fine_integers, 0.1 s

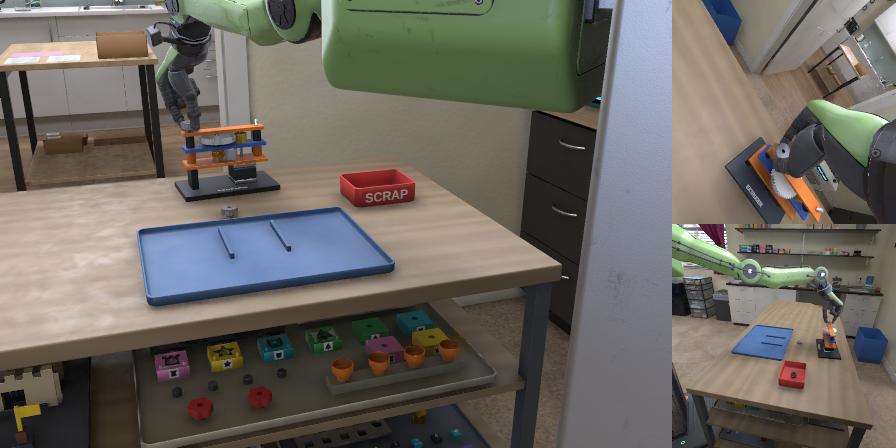R 714 -398 988, -16 -13 -98, 96 -26 -12, 11, tips 14 29 124, 16 65 126, 7 44 63, -10 43 56. Base. Camera -135 445 1245, 51 -78 -36, -84 -54 -1
71447,-39824,98830,24671,19000,-3261,1077,1393,2888,12402,1573,6496,12553,682,4432,6308,-998,4260,5583,0,0,0

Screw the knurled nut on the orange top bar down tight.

71359,-39948,98786,29146,14632,-346,0,1693,3888,12101,1673,5496,12253,681,4435,6274,-997,4370,5540,-9,-1,-2
